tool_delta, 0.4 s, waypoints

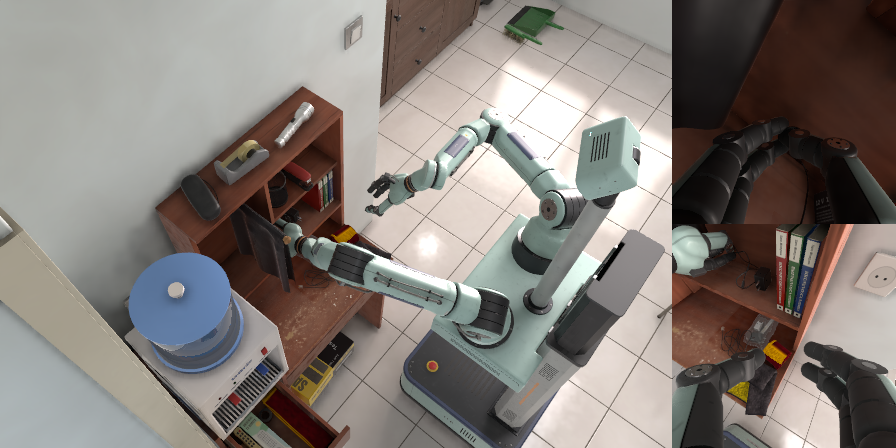R 99 1673 1158, -65 74 18, 27 0 96, 48, tips 0 -36 177, 15 35 178, -15 34 178. L -284 1720 1073, -78 33 54, 26 -61 75, 0, tips 0 4 175, 15 -3 177, -15 -3 178. Camera 2614, -1 84 54, 100 2 0

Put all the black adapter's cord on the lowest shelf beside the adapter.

R500500500500500500501t500500500i500501500m500500500 L483506503501497501500t500479489i500515492m500518490
